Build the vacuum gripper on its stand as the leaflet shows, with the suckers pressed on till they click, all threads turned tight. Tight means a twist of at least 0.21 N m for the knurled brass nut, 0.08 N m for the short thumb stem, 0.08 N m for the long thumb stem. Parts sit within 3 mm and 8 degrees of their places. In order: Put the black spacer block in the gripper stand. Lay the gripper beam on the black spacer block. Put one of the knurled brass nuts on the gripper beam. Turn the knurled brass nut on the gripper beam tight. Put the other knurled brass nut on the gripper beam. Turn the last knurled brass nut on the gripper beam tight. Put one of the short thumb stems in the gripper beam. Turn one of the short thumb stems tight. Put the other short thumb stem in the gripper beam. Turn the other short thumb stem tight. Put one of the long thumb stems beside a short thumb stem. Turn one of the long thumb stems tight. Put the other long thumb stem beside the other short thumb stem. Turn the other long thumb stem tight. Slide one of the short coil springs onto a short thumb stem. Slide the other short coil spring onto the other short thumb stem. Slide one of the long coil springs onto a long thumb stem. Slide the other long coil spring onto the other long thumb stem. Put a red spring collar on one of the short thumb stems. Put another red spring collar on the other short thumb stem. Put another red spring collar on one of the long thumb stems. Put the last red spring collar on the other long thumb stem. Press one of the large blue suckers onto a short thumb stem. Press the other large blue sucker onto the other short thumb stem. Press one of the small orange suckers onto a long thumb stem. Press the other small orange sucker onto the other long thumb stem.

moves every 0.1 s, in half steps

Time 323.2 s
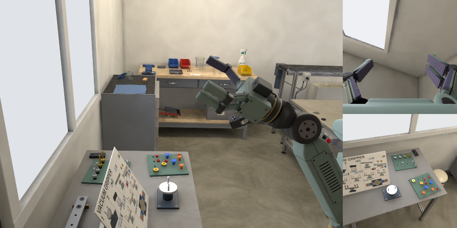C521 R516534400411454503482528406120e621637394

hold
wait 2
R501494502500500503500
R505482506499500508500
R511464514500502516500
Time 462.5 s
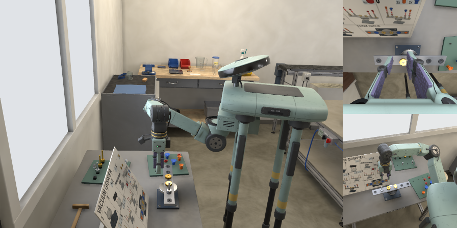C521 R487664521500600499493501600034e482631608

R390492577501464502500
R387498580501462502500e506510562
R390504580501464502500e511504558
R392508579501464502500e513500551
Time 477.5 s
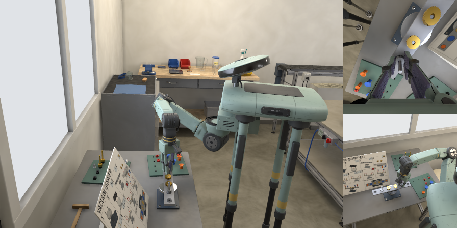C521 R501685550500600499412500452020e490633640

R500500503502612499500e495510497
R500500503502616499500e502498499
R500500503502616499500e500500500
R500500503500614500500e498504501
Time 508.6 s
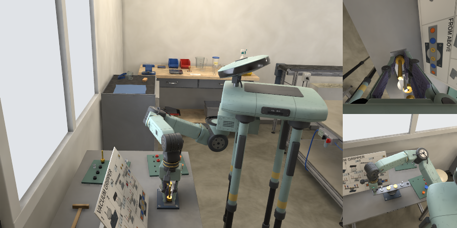C521 R503685497500600500405500531020e482634585

R499500498500616500500
R499500498498614501500e498504501
R499500498498614501500e500502500
R497500500500614500500e496510498
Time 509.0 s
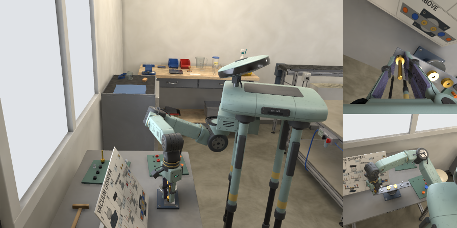C521 R503685497500600500458500591020e482634585

R497500500500614500500e500500500
R497500500500618500500e500500500
R497500500500616500500e500500500
R498500501500616500500
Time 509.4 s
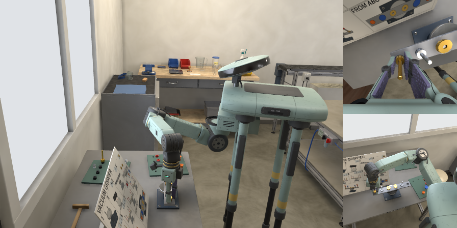C521 R503685497500600500539500592020e482635584

R498500501500606500500
R498500501500568500500
R498500501500528500500
hold
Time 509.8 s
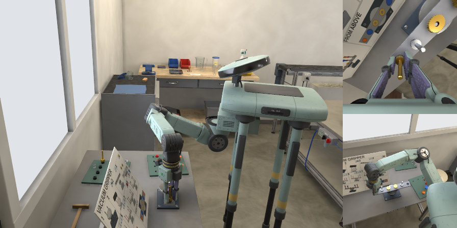C521 R503685497500600500572500569020e483631585

hold
R498500501500494500510
R498500501500480500508e495512497
R500500500500444500500
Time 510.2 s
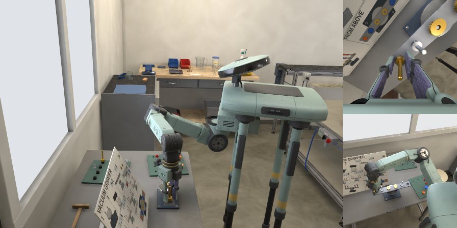C521 R502685497500600500568500573027e483631585

R502500499500408500500
R502500499501390502500
R500500500500386500500
R500500500500386500500e488538492
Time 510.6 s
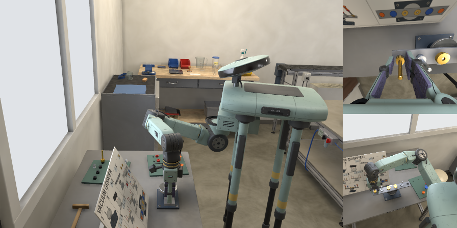C521 R503685497500600500492500600028e481638584

R500500500500388500500
R500500500500386500500
R500500500498386501500e498512497
R500502500500384500500e500502500
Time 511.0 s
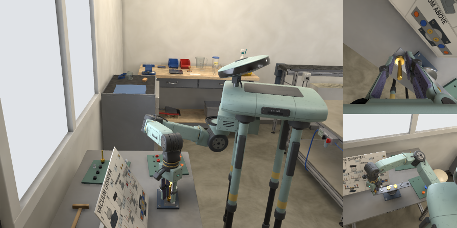C521 R503685497500600500422500562028e479643582

R500500500500384500500
R500500500500384500500e501494502
R500500500500386500500
R500500500500386500500
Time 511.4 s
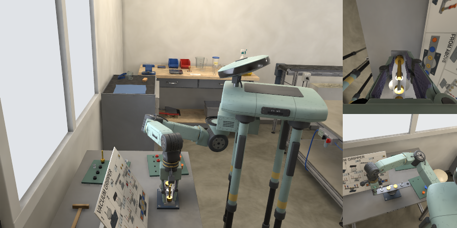C521 R502685497500600500400500495028e479643582

R502500499500384500500e500498500
R500500500500384500500
R501498502498388501500e500500500
R500502500500388500500e501496502
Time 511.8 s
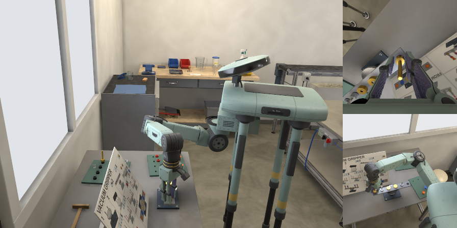C521 R503685497500600500445500417028e479644582

R499500498500386500500
R500500500500386500500e501494502
R500500500500384500500e502490503
R498500501500384500500
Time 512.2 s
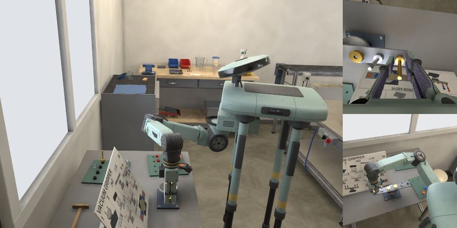C521 R503685497500600500524500403028e479643582

R500500500500384500500e499504498
R500500500500384500500e500498500
R500500500500386500500
R500500500500384500500
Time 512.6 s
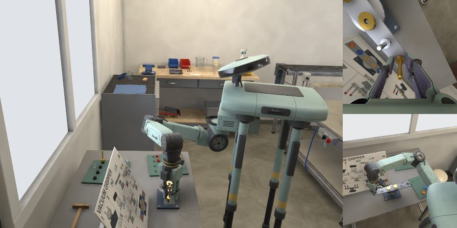C521 R503685497500600500588500452028e479644582

R500500500500394500472e501498502
R500500500500438500500
R500500500500494503500e505480506
R500500500500550500500e505478506
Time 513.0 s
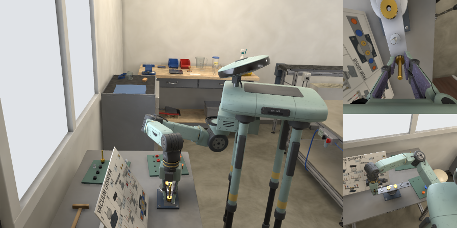C521 R503685497500600500598500481021e479643582

R500500500500592500500
R500500500500612500500
R500500500500616500500
R500500500500614500500
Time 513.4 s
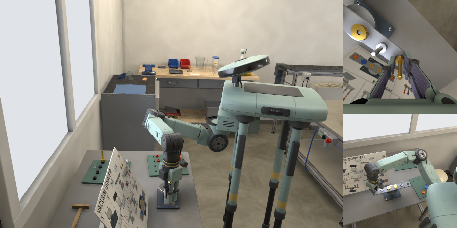C521 R503685497500600500556500417020e481637584

R500500500500616500500e507482505
R500500500500616500500e501496502
R500500500500616500500e499504498
R500500500500614500500e499502498
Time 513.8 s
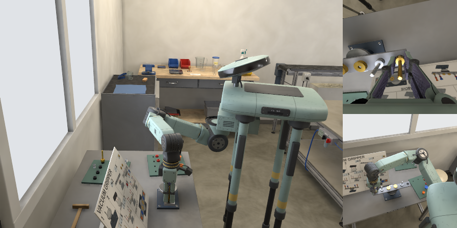C521 R503685497500600500477500403020e482635584

R499500498500616500500e501496502
R499500498500616500500e500502500
R499500498500614500500
R499500498500612500500e497506500
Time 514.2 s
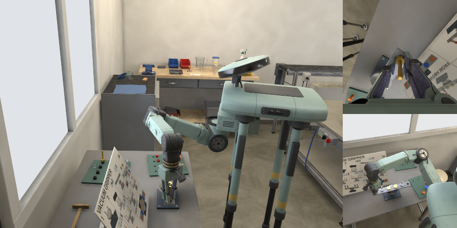C521 R503685497500600500413500451020e482634585

R499500498500616500500
R499500498500616500500e497504500
R500500500500614500500e500502500
R499500498500614500500e501498502
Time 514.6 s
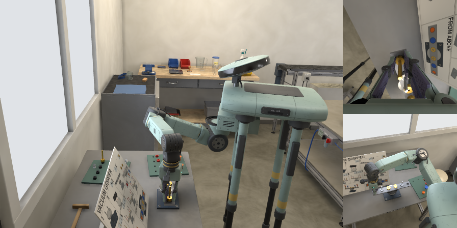C521 R503685497500600500402500522020e482635585

R500500500500612500500e500502500
R500500500500614500500
R500500500500614500500e499504498
R500500500500616500500e499502498
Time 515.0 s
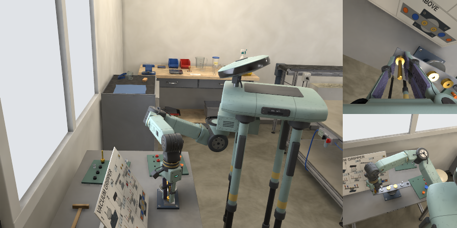C521 R503685497500600500459500591020e482634585

R500500500500616500500e499504498
R500500500500614500500e500498500
R500500500500616500500e501496502
R500500500500616500500e499502498
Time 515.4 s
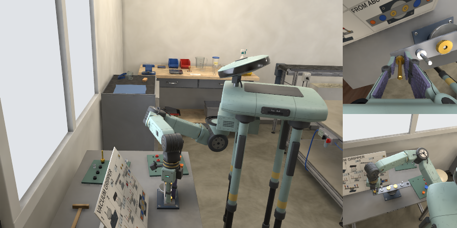C521 R503685497500600500529500596020e482634585

R500500500500608500500
R500500500500570500500
R500500500500526500500
hold
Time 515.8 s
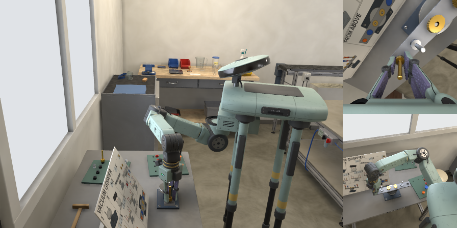C521 R503685497500600500573500569020e483633585

hold
R500500500500492500510
R500500500500480500508
R500500500500448500500e492522496
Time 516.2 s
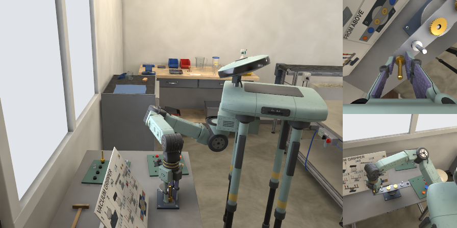C521 R503685497500600500565500576028e482633585

R500500500500414500500
R500500500500398500500
R500500500500394500500
R500500500500390500500
